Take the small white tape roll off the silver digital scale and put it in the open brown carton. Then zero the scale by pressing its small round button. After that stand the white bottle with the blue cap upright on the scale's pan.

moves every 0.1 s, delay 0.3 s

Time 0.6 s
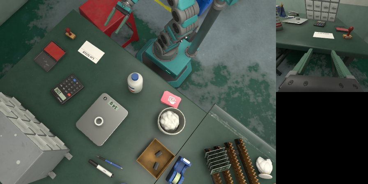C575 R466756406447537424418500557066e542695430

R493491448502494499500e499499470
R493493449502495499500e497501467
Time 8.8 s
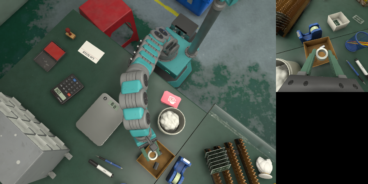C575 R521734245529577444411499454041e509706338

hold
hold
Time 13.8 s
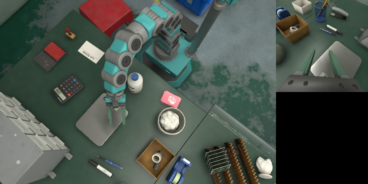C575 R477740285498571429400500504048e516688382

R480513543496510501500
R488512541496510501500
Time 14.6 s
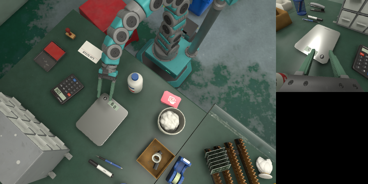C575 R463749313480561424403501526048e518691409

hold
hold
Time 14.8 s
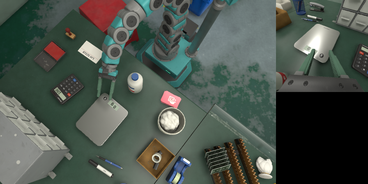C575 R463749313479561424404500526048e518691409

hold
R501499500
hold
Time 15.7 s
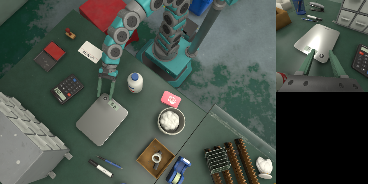C575 R463749313479561424404500527048e519691409

R500505500
R500505501500500500460
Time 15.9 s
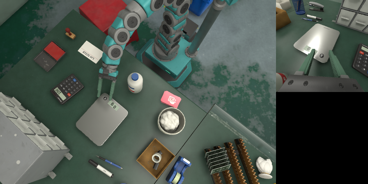C575 R463750313479561424404500527048e518691409

R501505501
R501505501
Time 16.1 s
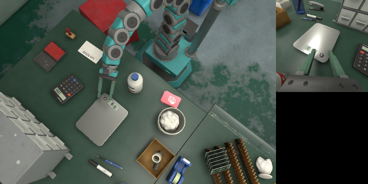C575 R463751313479561424404500527036e518692409

R501505501
R500504501
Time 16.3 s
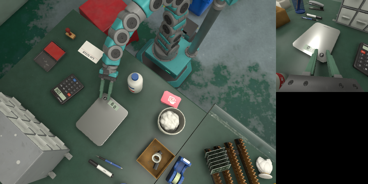C575 R463752313479561424404500527018e518692409

R500504500
R500503500
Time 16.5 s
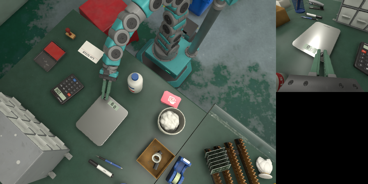C575 R463754313479561424404500527000e517692409

R500502501
R500502501
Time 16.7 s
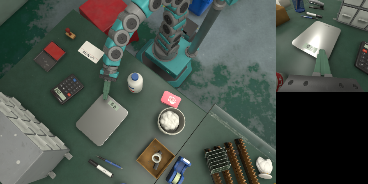C575 R463755313479561424404500527000e517693409

R500503500
R499504500
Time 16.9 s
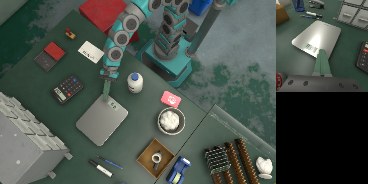C575 R464755313479561424404500527000e517693410

R499500500
hold
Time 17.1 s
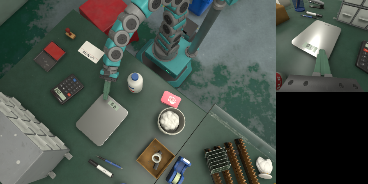C575 R464756313479561424404500527000e516693410

hold
hold
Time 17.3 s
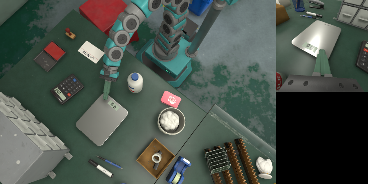C575 R464756313479561424404500527000e516693410

hold
hold
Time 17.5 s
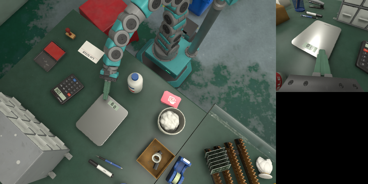C575 R463756313479561424404500527000e516693410

R500495500
R500491500
R500489500
R500489501
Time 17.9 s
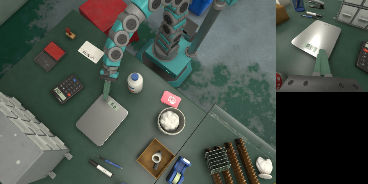C575 R463755313479561424404500527000e517693409

R500492501
hold
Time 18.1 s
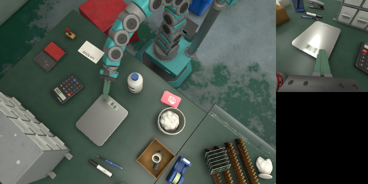C575 R463753313479562424404500527000e518692409

hold
hold
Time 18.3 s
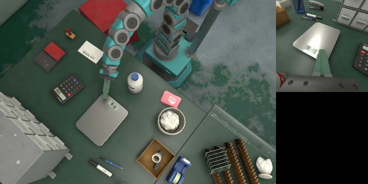C575 R464751313479562424404500527000e519691409

hold
R502496507500498500540
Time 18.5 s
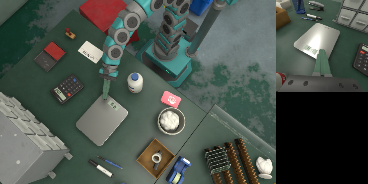C575 R463751313479562424404500527000e518691409

R505491515500495500540
R509486526500492500540
R513482535500489500540
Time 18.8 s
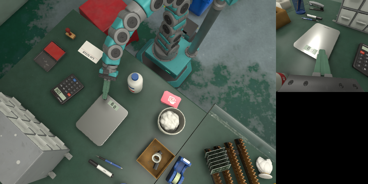C575 R464751313479562424404500526000e518691410

R514480541500487500540
R516481543500486499540
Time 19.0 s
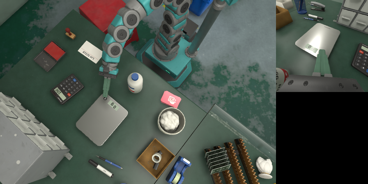C575 R465748317483562423402500522003e519691416

R520482541500486499540
R526481538501485499540
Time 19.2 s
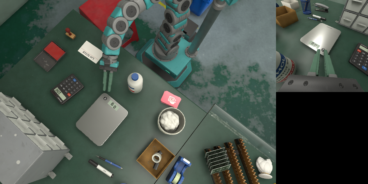C575 R469742328491561421401499511025e520690424

R534480529501485499537
R540481518500486499500
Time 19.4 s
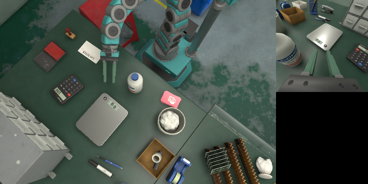C575 R472739335497561421400499503039e520691433

R541484508500488499500e509498510
R536487500501490499500e507497504
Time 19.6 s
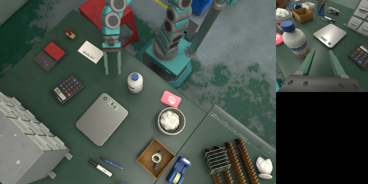C575 R479735343505561421400499493057e523690438

R526492497501493499500
R515495497500496499500
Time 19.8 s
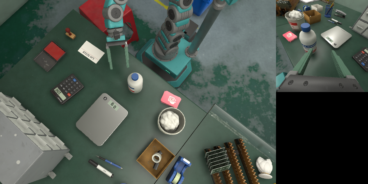C575 R488731346512560421401499484075e526690441

R507497498
hold
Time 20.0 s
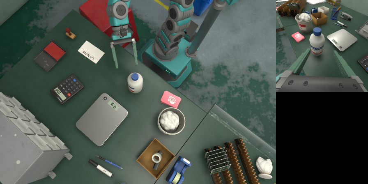C575 R496728346518561423403499477080e527689441

R500500500500499500500
hold
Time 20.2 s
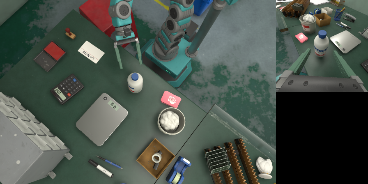C575 R498727345519561423403499476080e528689441

R500501499
R501505494
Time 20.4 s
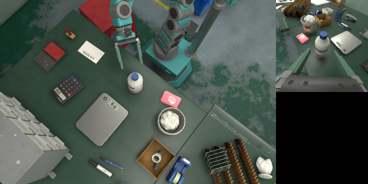C575 R498727345520561423403500475080e528689441

R503509488
R505514481
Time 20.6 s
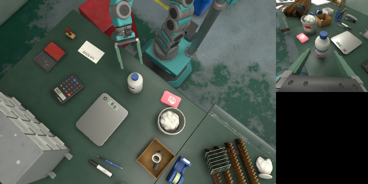C575 R498727345520561423403499475080e527689441

R506519477
R506520475
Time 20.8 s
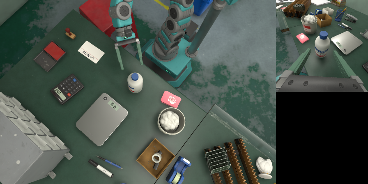C575 R498729343520561423403500475080e527689439

R506519475
R506518478
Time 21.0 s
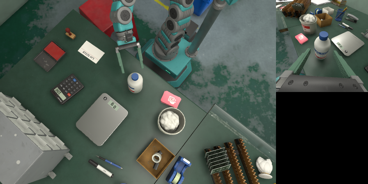C575 R500734337520561423403500474080e526690436

R505515482
R503510487
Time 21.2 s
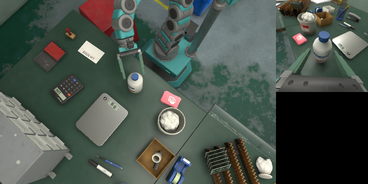C575 R501738331520561423403500474080e525691432

R501506493
R501503497
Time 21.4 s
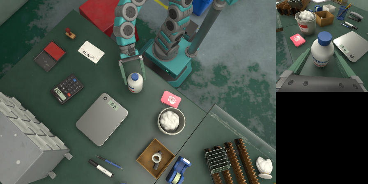C575 R502741328520561423403500474080e524691430

hold
hold
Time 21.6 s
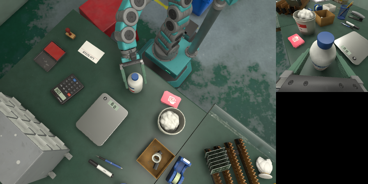C575 R503743325520561423403500475080e523692428

hold
hold
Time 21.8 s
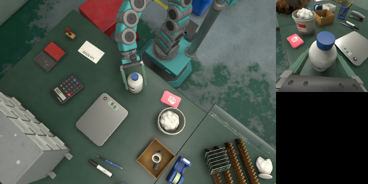C575 R503743325520561423403499475080e523692428

hold
R499500500
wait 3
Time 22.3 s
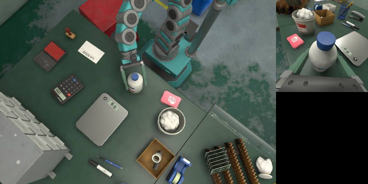C575 R503743325520561423403500475080e523692428

R500500501500500500460
R500500501500500500460
R500500500500500500460
hold
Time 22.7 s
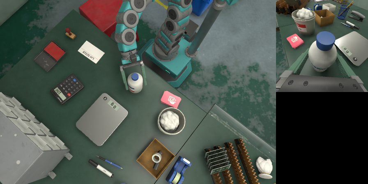C575 R503743325520561423403499475080e523692428

hold
R499499500500500499460
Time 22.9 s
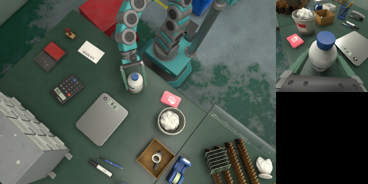C575 R503743325520561423403499475078e523692428

R500500500500500499490
R500500501500500500490
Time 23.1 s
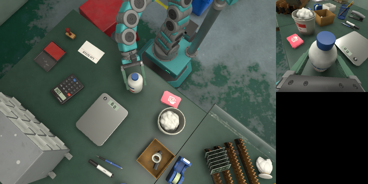C575 R503743325520561423403499475070e523692428

R500496500500500500490
R498489499
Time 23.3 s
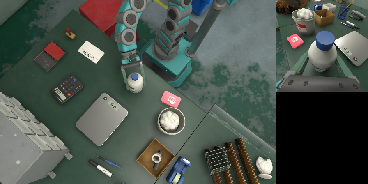C575 R503743325520561423403500475070e523692428

R491482493500503500500
R480478481500507500500
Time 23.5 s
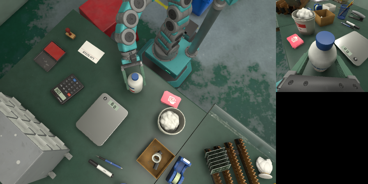C575 R503743325520561423403500475070e523691428

R470480472499511500500
R466485467498513501500
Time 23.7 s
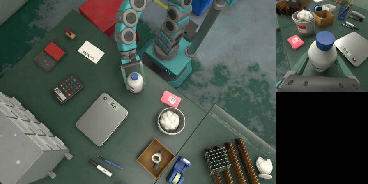C575 R501739324519561423403500476070e524690426

R464487466499514501500
R464492465499515500500
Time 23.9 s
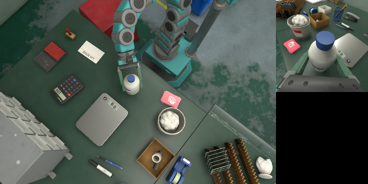C575 R495735317513562422401501484070e523687419

R463494465498515500500
R462495466498515501500
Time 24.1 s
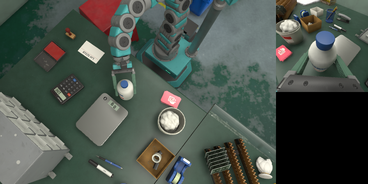C575 R487732310505562422400500494070e522685411

R463499466499515501500
R464500466499515500500
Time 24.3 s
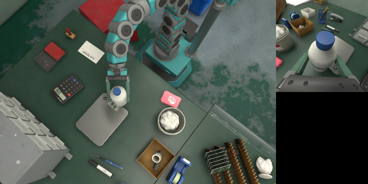C575 R479731301496561421400500505070e521685402

R465504469499514500500
R469508475499512501500
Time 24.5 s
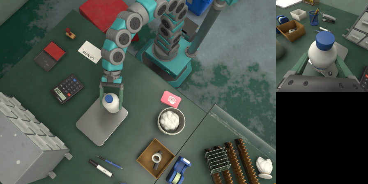C575 R469731291486562423402500518070e520685393

R477507482498509501500
R486506489498506501500
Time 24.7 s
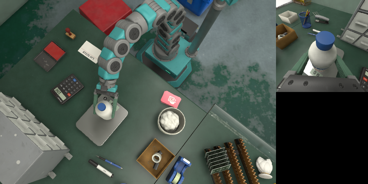C575 R463733286480562424403501526070e519687383

R492502497
R497499501
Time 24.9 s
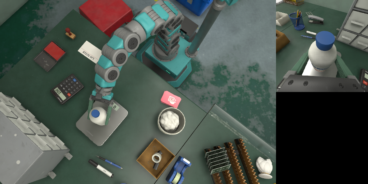C575 R457735281475561425405500532070e517689378

R499498502500501500500
hold
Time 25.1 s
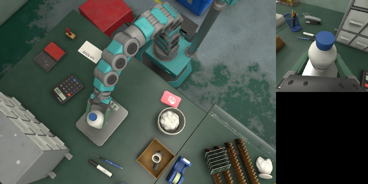C575 R456736279473561425406500534070e517690376

hold
R500500502
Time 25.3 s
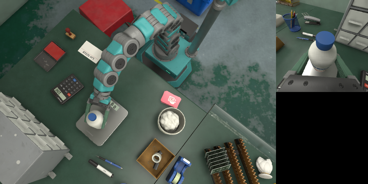C575 R455736280472561426406500535070e517690376

R500502501
R500503501
